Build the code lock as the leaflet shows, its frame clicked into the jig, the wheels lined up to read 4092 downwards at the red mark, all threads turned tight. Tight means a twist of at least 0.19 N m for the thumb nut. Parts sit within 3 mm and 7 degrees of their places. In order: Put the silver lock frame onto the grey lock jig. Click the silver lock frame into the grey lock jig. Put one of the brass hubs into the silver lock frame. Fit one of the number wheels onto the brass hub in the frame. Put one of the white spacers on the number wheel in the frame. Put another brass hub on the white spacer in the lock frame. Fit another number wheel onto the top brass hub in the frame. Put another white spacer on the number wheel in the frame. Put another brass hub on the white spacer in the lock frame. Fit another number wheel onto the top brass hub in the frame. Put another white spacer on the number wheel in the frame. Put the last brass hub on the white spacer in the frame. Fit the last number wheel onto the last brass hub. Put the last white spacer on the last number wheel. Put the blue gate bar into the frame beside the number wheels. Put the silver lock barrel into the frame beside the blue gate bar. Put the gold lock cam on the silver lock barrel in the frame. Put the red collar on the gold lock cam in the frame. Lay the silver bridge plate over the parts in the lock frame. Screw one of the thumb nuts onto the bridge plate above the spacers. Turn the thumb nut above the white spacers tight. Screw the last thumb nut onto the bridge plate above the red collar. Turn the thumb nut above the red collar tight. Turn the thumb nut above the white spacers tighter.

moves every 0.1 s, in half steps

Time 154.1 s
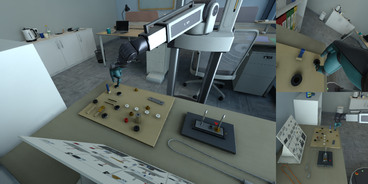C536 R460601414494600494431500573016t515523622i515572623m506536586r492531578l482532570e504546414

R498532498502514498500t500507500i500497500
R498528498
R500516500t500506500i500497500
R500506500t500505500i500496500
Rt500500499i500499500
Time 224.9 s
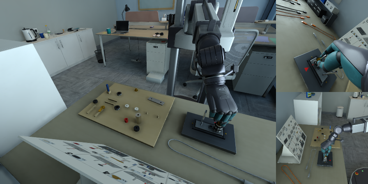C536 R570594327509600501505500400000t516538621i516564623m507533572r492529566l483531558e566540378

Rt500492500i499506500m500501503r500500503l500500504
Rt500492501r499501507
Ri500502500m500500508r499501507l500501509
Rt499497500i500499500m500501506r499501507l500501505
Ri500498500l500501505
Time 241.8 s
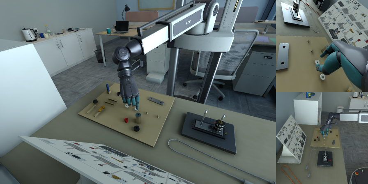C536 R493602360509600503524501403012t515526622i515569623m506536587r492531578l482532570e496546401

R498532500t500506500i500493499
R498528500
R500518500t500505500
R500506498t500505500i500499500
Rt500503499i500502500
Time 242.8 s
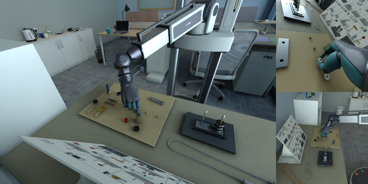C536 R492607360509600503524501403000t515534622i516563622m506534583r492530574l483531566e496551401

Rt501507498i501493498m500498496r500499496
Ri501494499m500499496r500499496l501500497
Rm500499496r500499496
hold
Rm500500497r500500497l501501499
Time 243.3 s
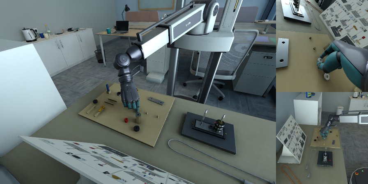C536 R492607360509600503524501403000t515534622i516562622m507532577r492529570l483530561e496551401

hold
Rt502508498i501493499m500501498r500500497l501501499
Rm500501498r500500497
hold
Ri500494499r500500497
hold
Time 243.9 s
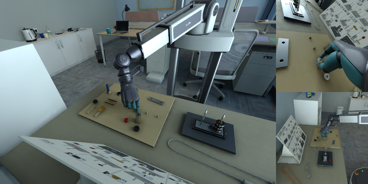C536 R492607360509600503524501403000t515534622i516562622m507533573r492529567l483531559e496551401

R500498500
R502482498
R510466495500502500500
R545460481500504500500
R581462464500506500500
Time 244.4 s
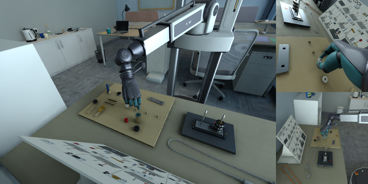C536 R495602359509600503523501403000t515534622i516562622m507533573r492529567l483531559e500546400

R605462452500506500500
R614462447500508498500
R618460447500508498500
R620460447500508500500
R620462447500508500500
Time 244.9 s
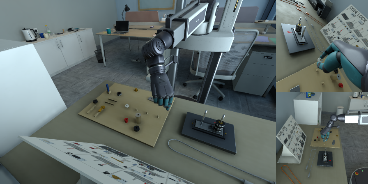C536 R528590344508600503516502401000t515534622i516562622m507533573r492529567l483531559e529536390

R620460447500508498500
R618462447500508498500
R618462447498508498500
R609466452498508498500
R593474459500506498500
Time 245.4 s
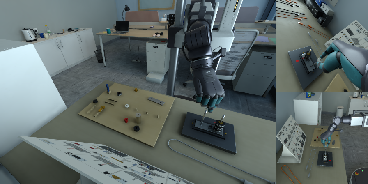C536 R560580330508600502508502400000t515534622i516562622m507533573r492529567l483531559e558527380

R562492471500504498500
R533512485
R513524493
R502528496500502500500
R498518500
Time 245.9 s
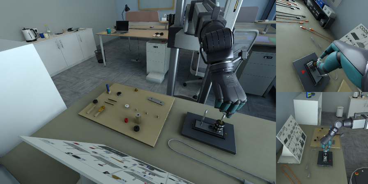C536 R570583326509600503505502400000t515534622i516562622m507533573r492529567l483531559e567530376

R498506500
hold
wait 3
R496500500
hold
R496500500
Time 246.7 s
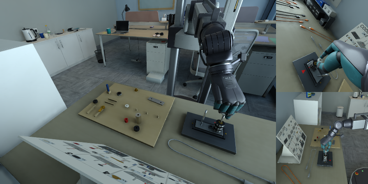C536 R570584326509600502505502400000t515534622i516562622m507533573r492529567l483531559e567530376

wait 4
R498502498
R498504498
R498506500
R498506500
hold
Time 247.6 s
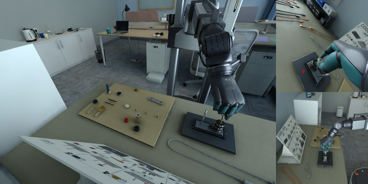C536 R570585326509600502505502400000t515534622i516562622m507533573r492529567l483531559e566531376

hold
hold
R498506500
R498512500
R498512498
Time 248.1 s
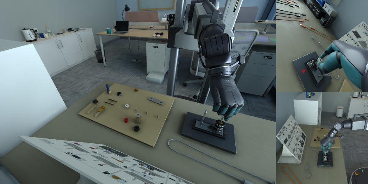C536 R570586326509600502505502400000t516534622i516562622m507533573r492529567l483531559e566533376

R498508498
R498506500
R498506500
hold
hold
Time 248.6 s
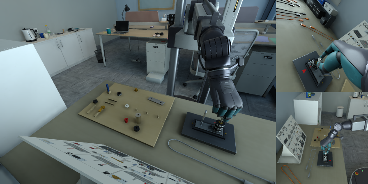C536 R570588326509600502505502400000t516534622i516562622m507533573r492529567l483531559e566534376

hold
R498512498t501512496i501490498m500499499r499500497l500499500
R498522498t501513496m500499498l500500499
R498524498t501515495i502488497
R498520500t501511497i501492498r500500498
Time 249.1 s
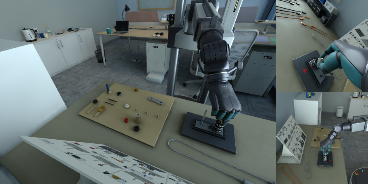C536 R570591326509600503505502400000t515533622i516561622m507532572r492529565l483531558e566537376

Rt500504499i500497500m500501500r501500500
R498504498t500499500i500501500m500500501r500500501
Rl500500501
Rt501499499i500501500m500500501
Ri500501500
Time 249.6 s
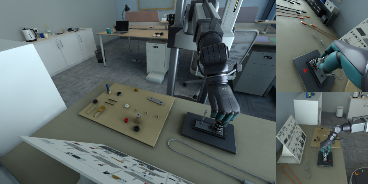C536 R570593325509600502505502400001t515531623i516562622m507532572r492529566l483531558e566538376

Rt500497499i499503500
Rt500494500i499506501m500501503r500500503l500500504
Rm500501508
Rm500502507r500500503l500501508
Rt500499500m500503506r500501503l500501505
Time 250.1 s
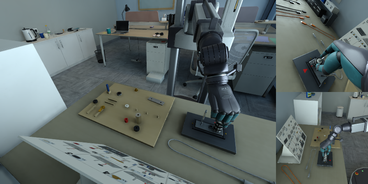C536 R570593325509600502505502400010t516526622i515568623m507533578r492529569l482531561e566538376

Rm500502507r500501503
Rr499501503l500501502
Rm500501505r499501503l500501502
Rr499501503l500501502
R498496500r500501503l500501502
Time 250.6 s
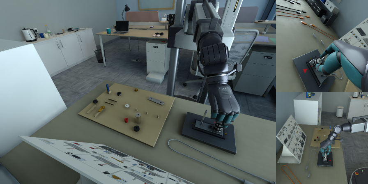C536 R570593325509600502505502400012t515526622i515569623m507536586r491530575l482533566e566538376

R498480500r500501503l500500502
R498460500
R496438500l501500503
R492428505t499502500i500498500r500500501
R476442522t500503499i501495499
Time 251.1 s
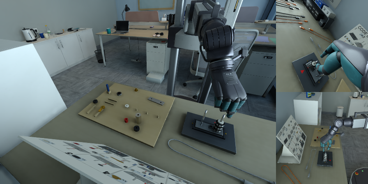C536 R569579326508600502505502400011t515526622i515568623m507536587r491531578l482533570e566528376

R455468542t500508498i501491499m500499498r500499497l501499499
R431498566t500501500i500501500m499500500r500500499l500500501
R410520583t500503500i500498500m500500499l500500501
R403528590t501506499i501494499m500499497r500499496l501500498
R401528592t500499500i500502500m500500501r500500501l500500501
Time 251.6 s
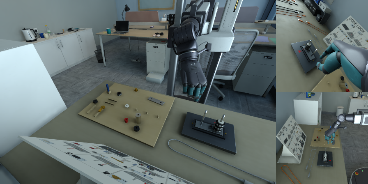C536 R548580347509600502505501400000t516533621i516560622m506536584r491531577l482532568e551527393

R401530592r500500501
R401530592500502500500t499495501
R401530594
R403528592
R403530592502502502500r500500499
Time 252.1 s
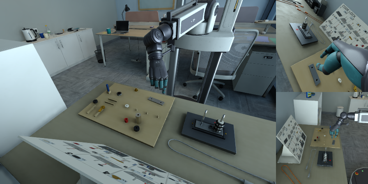C536 R524587370510599501504500400008t515529622i515566623m506536587r491531579l482532570e531534415

R401530592
R401530592502504502500
R401530590502506502500
R408528585502506500500
R421528572502506500500
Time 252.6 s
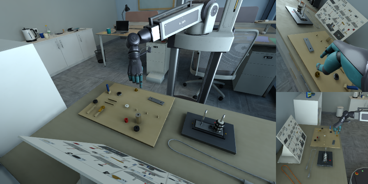C536 R496596397510599499499500400008t515528622i515567623m506536587r491531578l482532570e511540435

R449530546
R477530518
R492520505
hold
R498502498
hold
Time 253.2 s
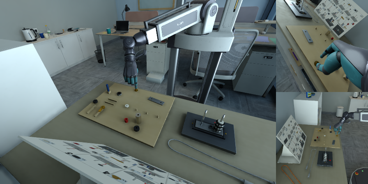C536 R492601401510600500498500400008t515528622i515567623m506536587r491531578l482532570e505545440

hold
R500500498
R502500498
R502500496
hold
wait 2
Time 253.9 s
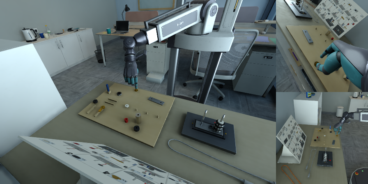C536 R492601401510600500498500400008t515528622i515567623m506536587r491531578l482532570e505545440

R496512502
R492524505t500501500
R494530502t500505501i500497500
R498528500
R498516500t500505500
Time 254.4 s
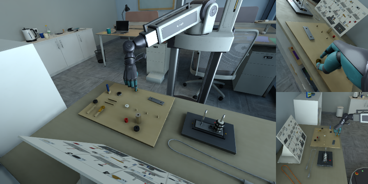C536 R491606402510600500498500400004t515532622i515565623m506536587r491531578l482532570e504549440

Rt500505500i501496500
Rt500505499i501495499
hold
Rt500505499i500496499
Rt500503499i500498500m500500499
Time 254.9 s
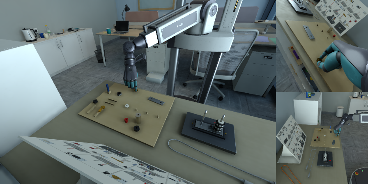C536 R491607402510600500498500400000t515536622i516561622m506536587r491531578l482532570e504550440

Rt501506497i501495499m500498496r500499496l501500497
Rl502499496
Rt501506498i501493499m500498496r500499496
Rm500498496r500499496l501499496
R500498498m501498496r500499496l501499496
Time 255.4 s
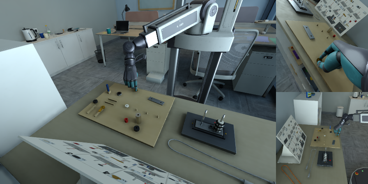C536 R491607402510600500498500400000t515537621i516560622m506534582r492530574l483531566e504550440

R502484498m501499496r500499496
R507470491i501496499m500499496r500499496l501500497
R527466466r500499496
R552468440i500496499m500500497r500499496
R570470420
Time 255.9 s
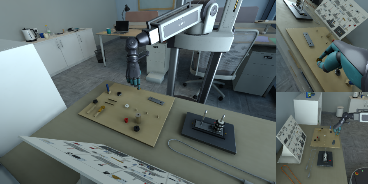C536 R497600395509600501498501400000t515537622i517559622m506532577r492529569l483530561e510544435

R579470410
R585470407m500500498r500500498l500501500
R585470405
R585470405498502500500
R583472407
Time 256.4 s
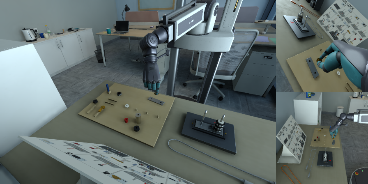C536 R520592370509600501498501400000t515537622i516559622m507533574r492529568l483531560e529537415

R585470405r500501498
R585470405
R583470405
R581472405
R583470405
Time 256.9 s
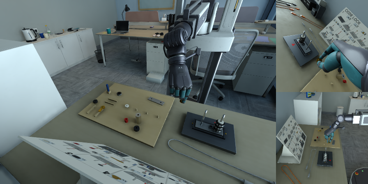C536 R541584347508600501497501400000t515537622i516559622m507533574r492529567l483531560e547530394

R583470405500502496500
R583470405
R582472413498500498500
R569478453
R554486492
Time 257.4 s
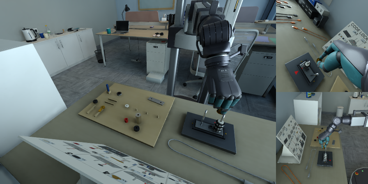C536 R565576323509600501497502400000t515537622i516559622m507533574r492529567l483531560e564524375

R533502513
R515520515
R505530508
R498530502
R496518500
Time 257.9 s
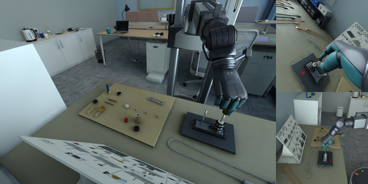C536 R570580326509600501497501400000t515537622i516559622m507533574r492529567l483531560e568528378

R498506500
hold
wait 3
R496498500
hold
R496500500
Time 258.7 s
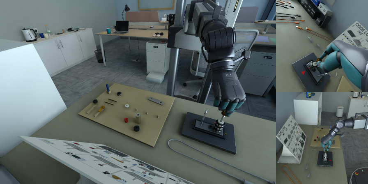C536 R570581326510600501497501400000t515537622i516559622m507533574r492529567l483531560e568529378

hold
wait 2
R498502500502500500500
R498504498
R498504498
R498504500
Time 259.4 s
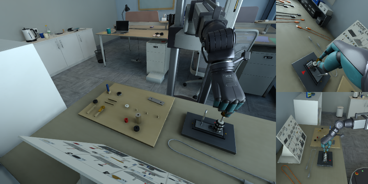C536 R570582326510600501497502400000t515537622i516559622m507533574r492529567l483531560e568529377

R498504500
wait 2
R498500500
hold
R498502500
R498506500
R498512500
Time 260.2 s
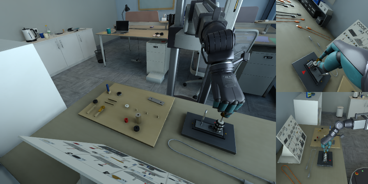C536 R570583326510600501497502400000t515537622i516559622m507533574r492529567l483531560e568530377

R498512500
R498510500
R498506500
R498504500
hold
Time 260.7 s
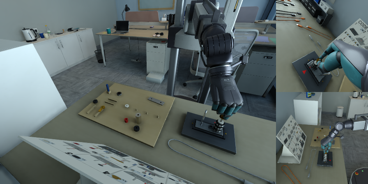C536 R570586326510600501497502400000t515537622i516559622m507533574r492529567l483531560e568532377

hold
hold
R498510498t501510496i501491498m500500499r500500497l501500500
R498520498t501512496i501490498m500500498r500500496l501500499
R498522500t502513496i502489497m500500497l501500498
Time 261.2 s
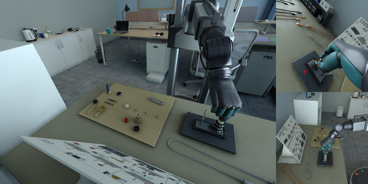C536 R570588326510600502497502400000t515537622i516559622m507533573r492529566l483531558e568534377

R498520500t501510497i501492498m500500498r500500498
R498512500t500503499i500497499m500500501r500500501l500500501
Rt500499500i500501500
hold
Rt501499499i500501500
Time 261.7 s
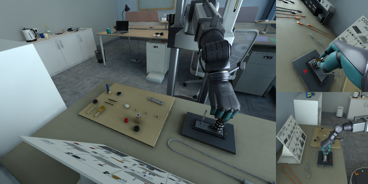C536 R570591326510600501497502400000t515535622i516560622m507533573r492529567l483531559e568536377

Ri500501500
Rt500497499i499503500
Rt500494500i499507501m500501504r500500503l500500502
Ri499506501r499502505l500500508
Rm500500507r499501506l500500506
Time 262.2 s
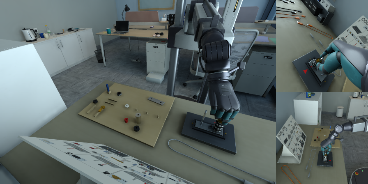C536 R570591326510600501497502400004t515530622i515566623m507533576r492530569l483531561e568536377

Ri500501500m500501507r499502505
Rl500500505
Rr500501503
Rm499501503
Rm499501503r500500502l500501502
R498498500l500501502
